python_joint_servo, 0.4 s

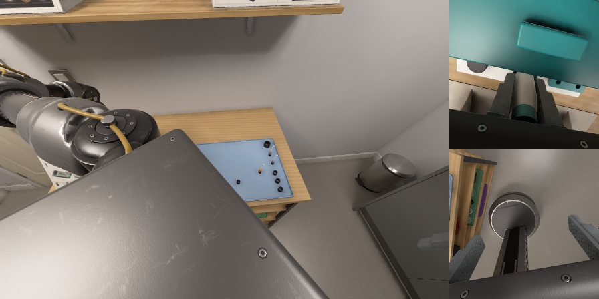R joints 125 33 -105 130 -74 25 -173, 408 -207 412, 0 0 -100, 0 -100 0, 110. L joints 85 121 -125 82 -52 7 -69, 1 757 127, 0 0 -100, 86 -51 0, 25. Torso joints 918. Base. Head 52 54. Camera 96 57 754, 37 46 -81, 78 -62 0
right.servo_j([2.176, 0.569, -1.838, 2.275, -1.292, 0.428, -3.013])
right.gripper.move(0.110)
left.servo_j([1.492, 2.118, -2.177, 1.423, -0.907, 0.129, -1.196])
left.gripper.move(0.025)
torso.move(0.918)
base.move(0.000, 0.000, 0.000)
head.move(0.899, 0.940)

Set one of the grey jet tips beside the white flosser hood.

right.servo_j([2.176, 0.570, -1.839, 2.275, -1.292, 0.428, -3.014])
left.servo_j([1.486, 2.121, -2.169, 1.427, -0.910, 0.131, -1.196])
left.gripper.move(0.037)
head.move(0.898, 0.940)
